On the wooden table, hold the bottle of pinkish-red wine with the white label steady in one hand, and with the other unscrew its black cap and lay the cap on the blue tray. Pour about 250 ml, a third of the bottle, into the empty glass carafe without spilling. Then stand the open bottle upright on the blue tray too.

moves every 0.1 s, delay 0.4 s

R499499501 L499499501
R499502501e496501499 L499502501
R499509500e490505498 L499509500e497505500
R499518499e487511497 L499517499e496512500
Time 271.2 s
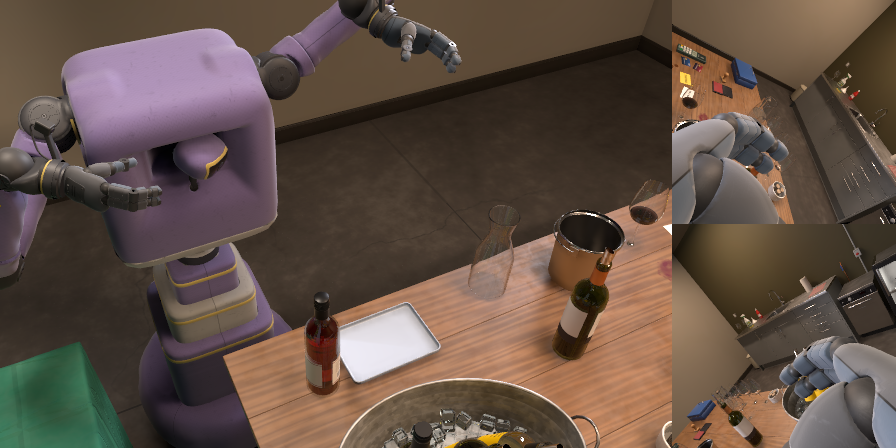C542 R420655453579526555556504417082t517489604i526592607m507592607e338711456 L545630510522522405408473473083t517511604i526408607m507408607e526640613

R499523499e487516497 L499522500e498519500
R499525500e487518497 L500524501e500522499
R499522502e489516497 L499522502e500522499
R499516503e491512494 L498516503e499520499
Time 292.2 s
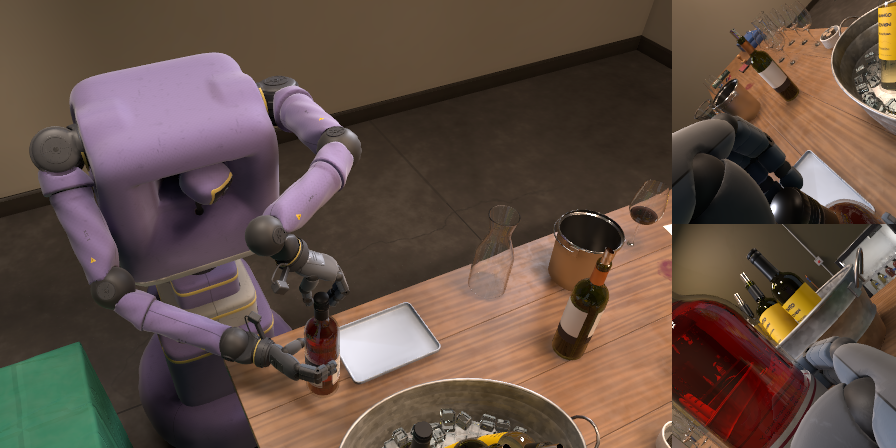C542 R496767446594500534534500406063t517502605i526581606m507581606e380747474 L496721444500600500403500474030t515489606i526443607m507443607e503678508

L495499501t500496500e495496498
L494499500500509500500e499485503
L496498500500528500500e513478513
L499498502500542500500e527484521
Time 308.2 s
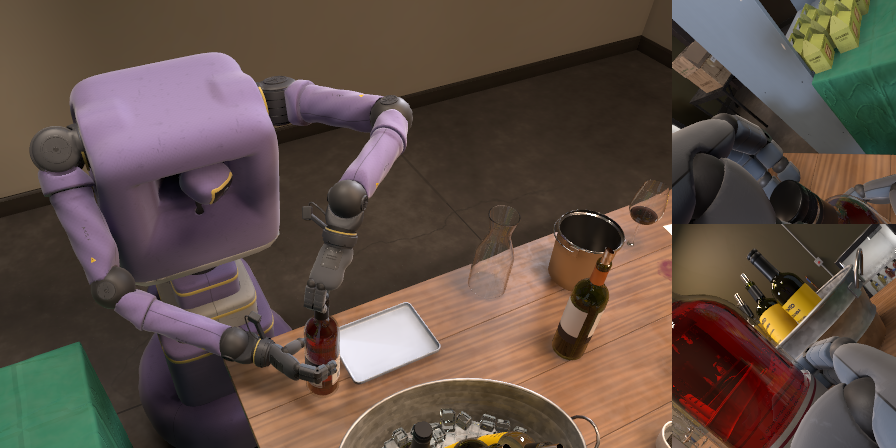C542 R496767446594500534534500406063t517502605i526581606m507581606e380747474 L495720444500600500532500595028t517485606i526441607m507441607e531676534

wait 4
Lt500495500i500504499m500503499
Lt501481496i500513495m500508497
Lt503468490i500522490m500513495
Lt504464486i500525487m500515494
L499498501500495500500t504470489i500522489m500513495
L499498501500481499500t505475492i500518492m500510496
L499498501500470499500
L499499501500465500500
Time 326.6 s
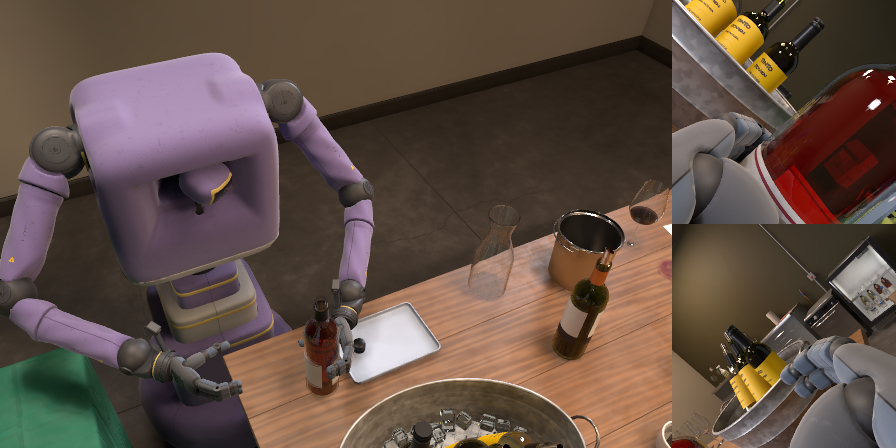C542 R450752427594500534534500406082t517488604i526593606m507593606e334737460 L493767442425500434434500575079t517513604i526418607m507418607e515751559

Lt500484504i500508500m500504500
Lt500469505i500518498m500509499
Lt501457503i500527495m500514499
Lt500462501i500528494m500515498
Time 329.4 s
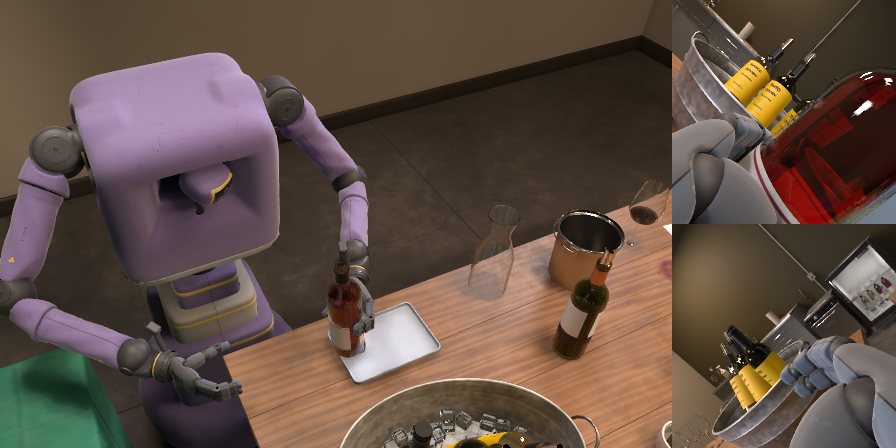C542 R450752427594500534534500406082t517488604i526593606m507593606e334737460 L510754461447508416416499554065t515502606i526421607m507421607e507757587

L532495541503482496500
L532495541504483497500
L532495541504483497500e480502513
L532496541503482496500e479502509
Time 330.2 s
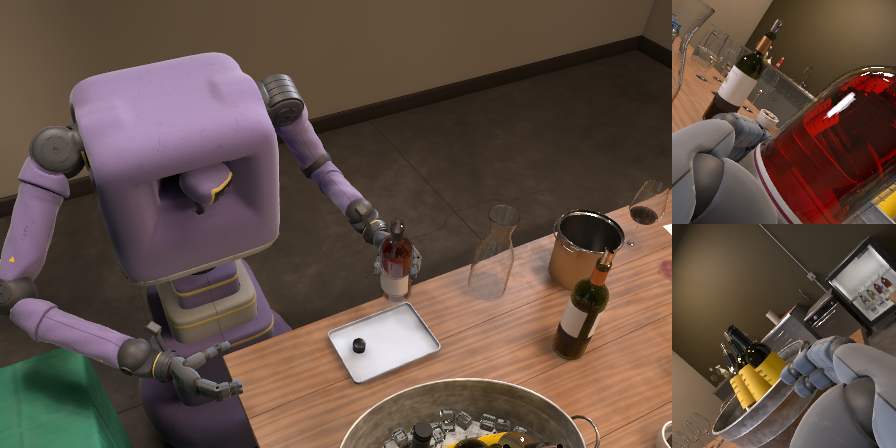C542 R450752427594500534534500406082t517488604i526593606m507593606e334737460 L541754497497522403400505504065t516502606i526421607m507421607e484761607

L533496540503483496500e491504494
L533495539504482496500e494505491
L532495539504482497500e496506487
L532495539504482497500e498506485
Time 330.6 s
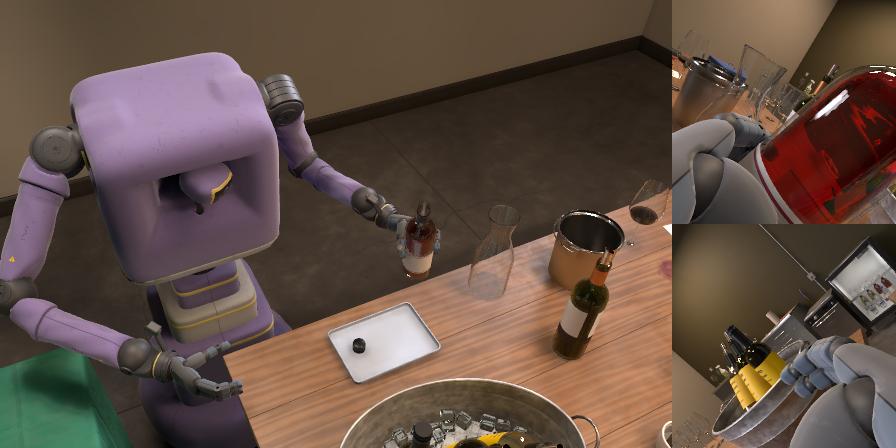C542 R450752427594500534534500406082t517488604i526593606m507593606e334737460 L556754515525527407403511478065t516502606i526421607m507421607e475763607

L532496539504482496500e501506483
L532496539504483496500e505506481
L531496538504483497500e508505481
L529495535506484497500e512503482
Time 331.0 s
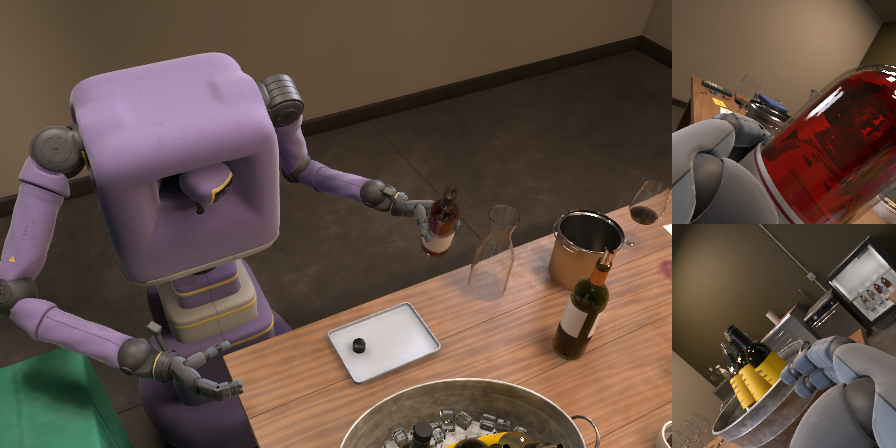C542 R450752427594500534534500406082t517488604i526593606m507593606e334737460 L572754532549530418413517454065t517502606i526421607m507421607e473765603

L523493529508487498500e514501488
L517491522511490499500e515499496
L509489514514494500500e516496506
L503487507517498502500
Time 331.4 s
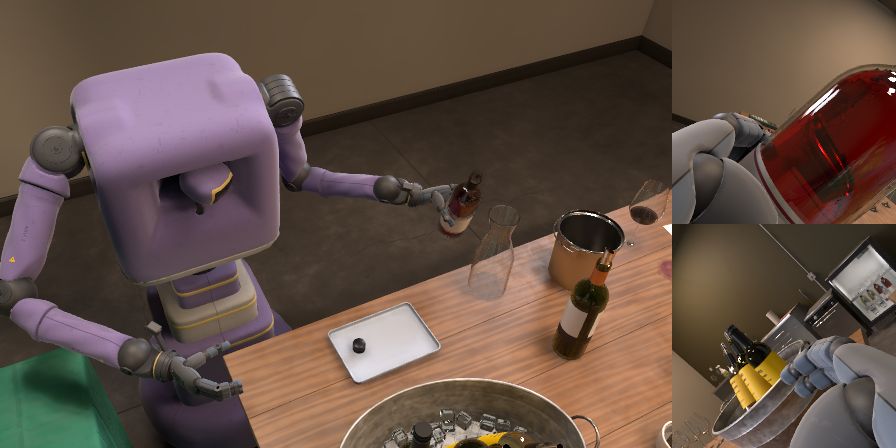C542 R450752427594500534534500406082t517488604i526593606m507593606e334737460 L587754550570532435428524435065t517502606i526421607m507421607e475767595

L499486504518500503500
L498485503519500503500
L497484502519500503500
L497483502518500504500
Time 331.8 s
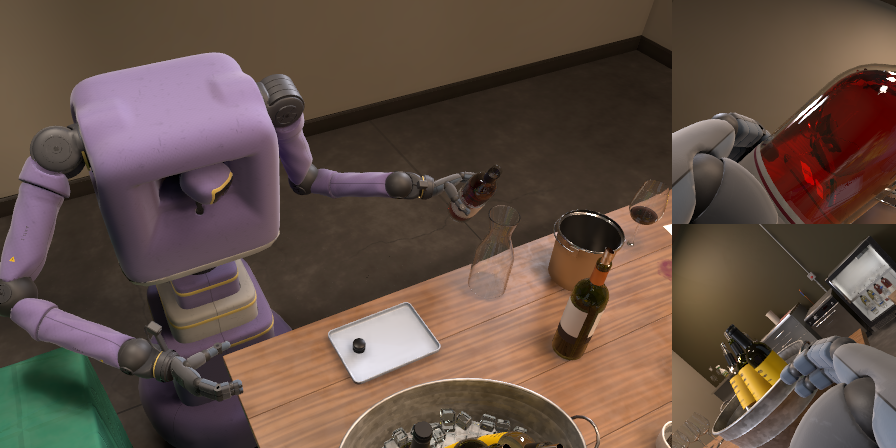C542 R450752427594500534534500406082t517488604i526593606m507593606e334737460 L594753558577541451437537432065t517502606i526421607m507421607e481765597

L497483502517500504500t503473501
L498485503514500503500e517489512
L498487502510500502500e513491509
L497490501506500501500e508494505
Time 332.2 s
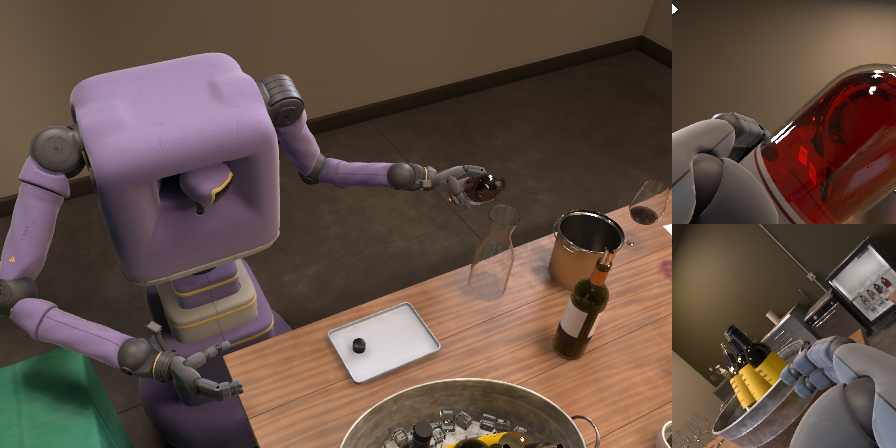C542 R450752427594500534534500406082t517488604i526593606m507593606e334737460 L594749559575557465435551444065t518502606i526421607m507421607e488761604

L497492501503500500500e505497502
Le503499500
hold
hold
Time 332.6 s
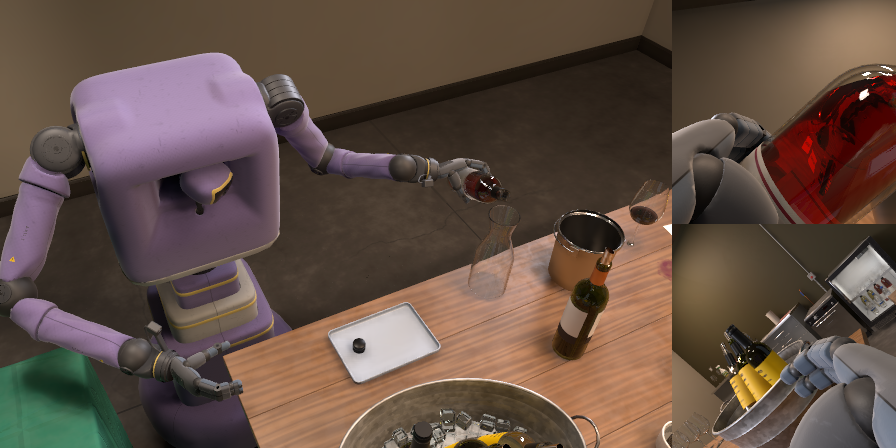C542 R450752427594500534534500406082t517488604i526593606m507593606e334737460 L594744560572565477433558455065t518503606i526422607m507422607e493757608

Lt501472502i500529494
hold
hold
L497494500
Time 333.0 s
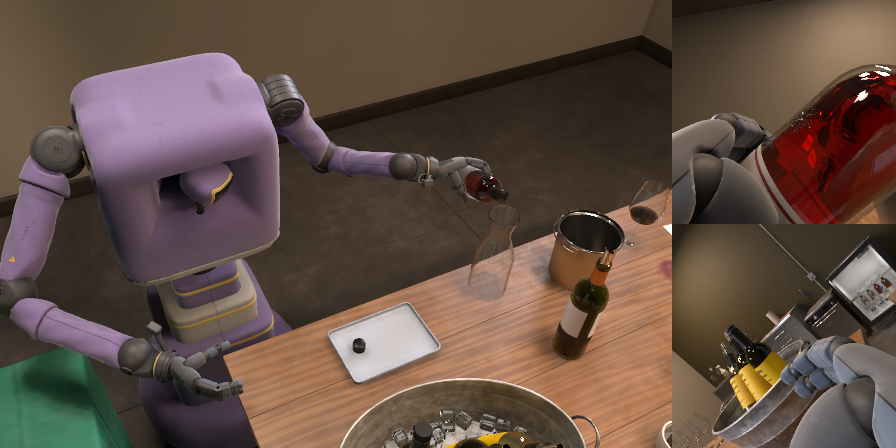C542 R450752427594500534534500406082t517488604i526593606m507593606e334737460 L594744561572565478433559455065t518503606i526422607m507422607e493757608

hold
Lt502471502i500528494m500515498
hold
hold
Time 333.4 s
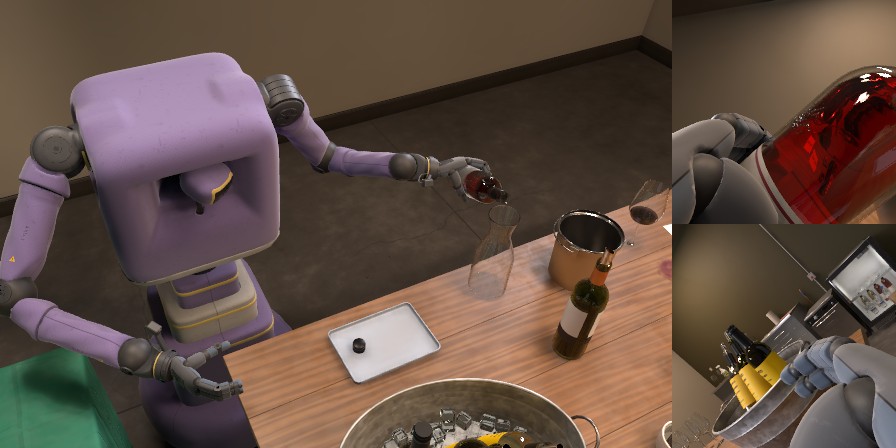C542 R450752427594500534534500406082t517488604i526593606m507593606e334737460 L594744561572565478433559455067t517505606i526423607m507423607e493757608

hold
hold
hold
hold
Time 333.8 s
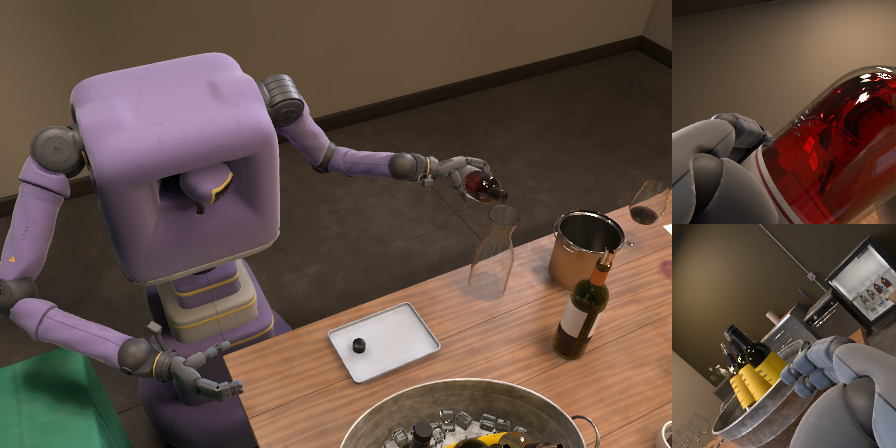C542 R450752427594500534534500406082t517488604i526593606m507593606e334737460 L593744560572565478433559455066t517505606i526423607m507423607e493757608

hold
hold
hold
hold
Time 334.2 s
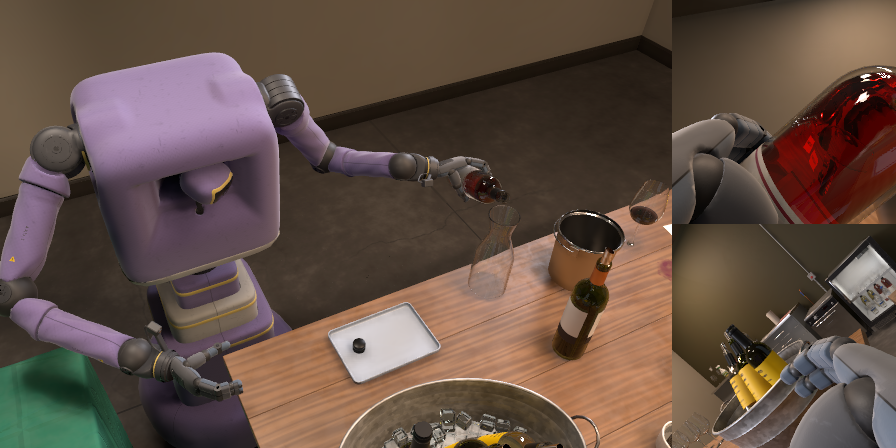C542 R450752427594500534534500406082t517488604i526593606m507593606e334737460 L593744560572565478433559455066t517504606i526423607m507423607e493757608

hold
L498494502501500501500
L498491503503500501500
L498487505506500501500
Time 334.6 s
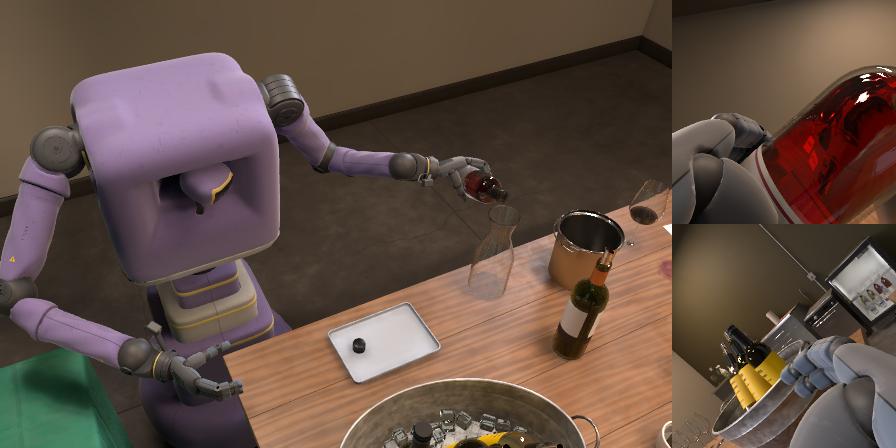C542 R450752427594500534534500406082t517488604i526593606m507593606e334737460 L593744560572565478433559455066t517504606i526423607m507423607e493757608

L498485506509500501500
L498483507510500502500
L498482507511500502500
L497482506511501502500t501460500i500529492m500517497e514486511
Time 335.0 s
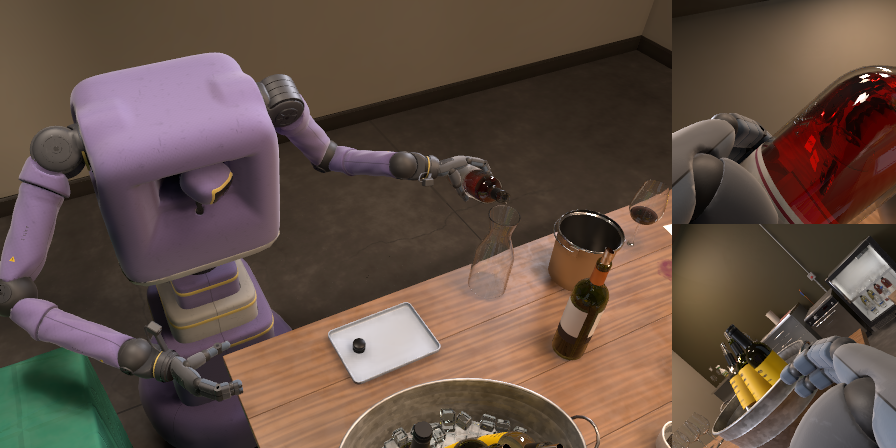C542 R450752427594500534534500406082t517488604i526593606m507593606e334737460 L594743561572567480432560457066t517504606i526423607m507423607e495756610

L497483505511500502500e514486510
L497483504510500502500e514487506
L497483504509500502500e513488505
L497483504509500502500
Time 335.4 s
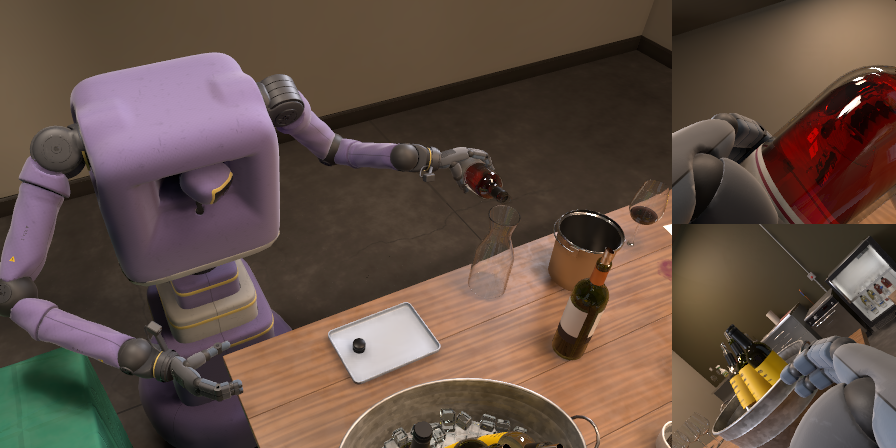C542 R450752427594500534534500406082t517488604i526593606m507593606e334737460 L594738564570571490431564467066t518504606i526423607m507423607e500751614

L498483504509500502500
L497484503508500501500
L497486502506500501500
L497489501504500501500
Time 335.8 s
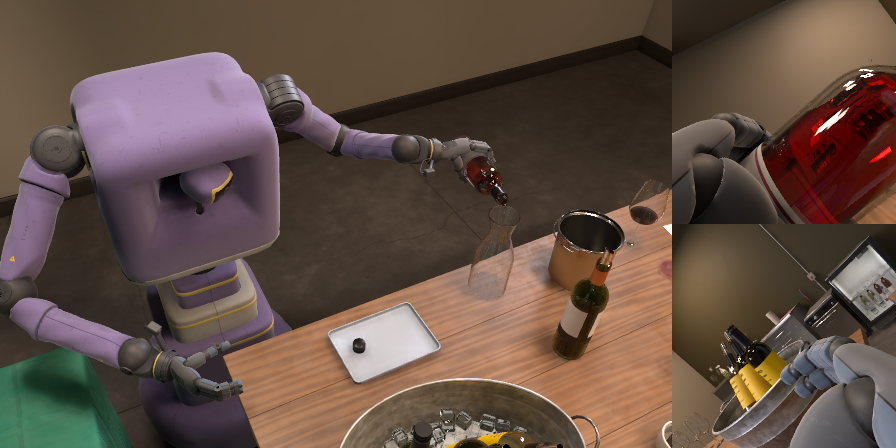C542 R450752427594500534534500406082t517488604i526593606m507593606e334737460 L593733566568574501429566477065t517503606i526422607m507422607e505746617

L498491501503500501500
hold
hold
L497495501
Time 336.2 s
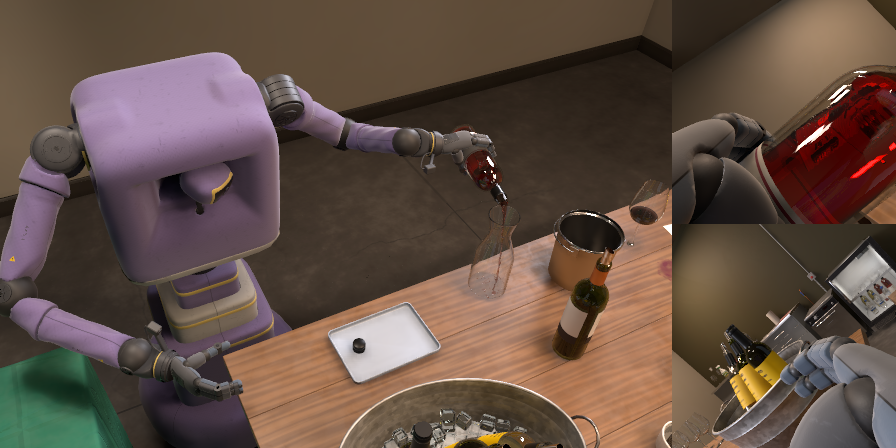C542 R450752427594500534534500406082t517488604i526593606m507593606e334737460 L593728567566574509427567484065t517502606i526422607m507422607e508743618

hold
hold
hold
hold
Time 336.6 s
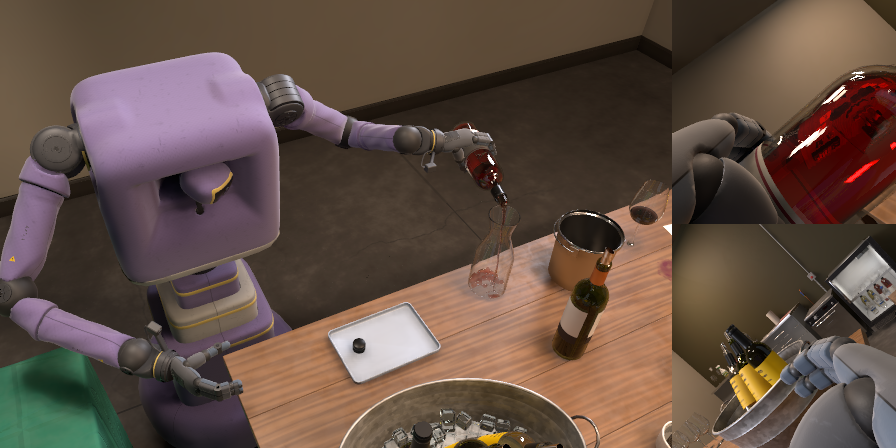C542 R450752427594500534534500406082t517488604i526593606m507593606e334737460 L593728567566575511427567486065t517502606i526422607m507422607e509742618

hold
hold
hold
hold
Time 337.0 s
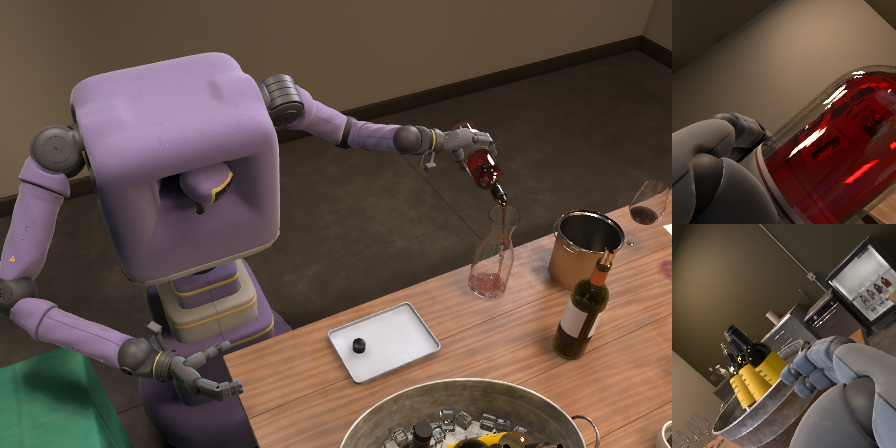C542 R450752427594500534534500406082t517488604i526593606m507593606e334737460 L593728567566575511427567486065t517502606i526422607m507422607e508742618

hold
hold
hold
hold
